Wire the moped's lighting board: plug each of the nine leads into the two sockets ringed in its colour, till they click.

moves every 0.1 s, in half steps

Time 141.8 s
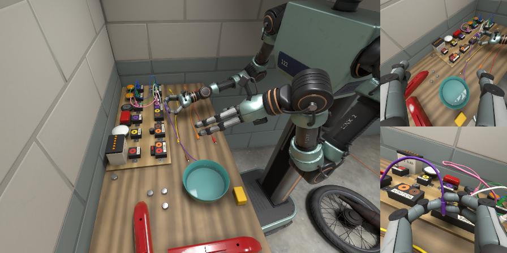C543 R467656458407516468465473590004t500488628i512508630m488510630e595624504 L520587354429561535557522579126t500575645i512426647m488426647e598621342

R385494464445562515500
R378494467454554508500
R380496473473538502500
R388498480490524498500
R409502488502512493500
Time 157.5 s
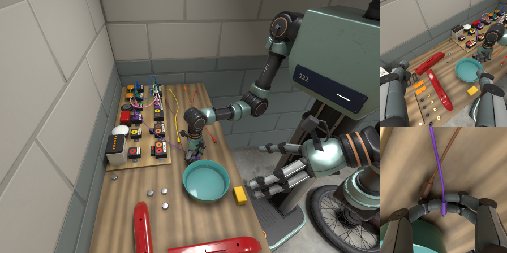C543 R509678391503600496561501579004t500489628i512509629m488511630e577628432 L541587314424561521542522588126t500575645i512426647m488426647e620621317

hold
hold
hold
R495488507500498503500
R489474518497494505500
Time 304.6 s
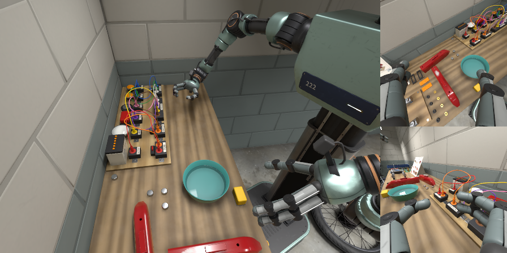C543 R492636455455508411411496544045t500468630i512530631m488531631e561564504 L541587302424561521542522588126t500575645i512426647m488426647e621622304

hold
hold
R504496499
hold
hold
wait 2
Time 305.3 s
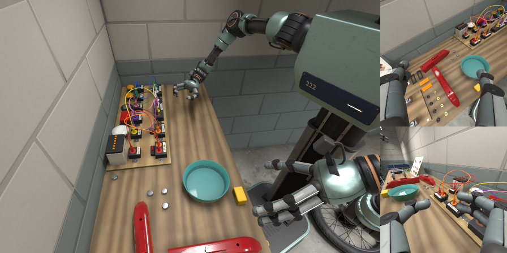C543 R492635455455508411411496544045t500468630i512530631m488531631e561563504 L541587302424561522542522588126t500575645i512426647m488426647e621622304

hold
hold
hold
hold
hold
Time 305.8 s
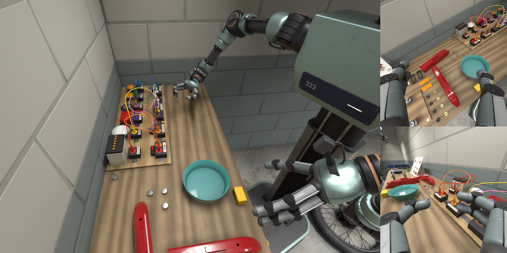C543 R492635455455508411411496545045t500468630i512530631m488531631e561563504 L541587302424561522542522588126t500575645i512426647m488426647e621622304

done
